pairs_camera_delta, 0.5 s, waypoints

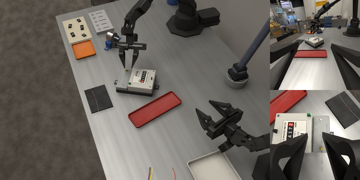R -30 -109 1267, -5 96 27, -99 -8 12, 30. L 244 61 979, -60 -52 60, 80 -39 46, 66. Camera 992, -5 -65 -76

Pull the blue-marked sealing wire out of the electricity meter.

R: position x=-14 y=+30 z=+35 rotation rx=+2.1 ry=+1.3 rz=-3.1 grip=-8 | L: position x=+0 y=+0 z=+0
